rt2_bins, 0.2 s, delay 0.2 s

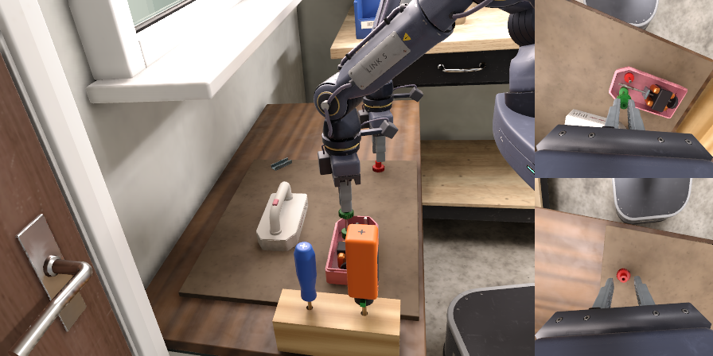R 413 -204 62, 0 0 -100, 0 100 0, 36. L 530 56 103, 0 0 -100, 0 100 0, 13. Camera 611 809 625, 7 -86 -51, -99 0 -14

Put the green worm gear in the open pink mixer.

0 128 128 128 128 128 128 171 128 128 125 128 128 128 255
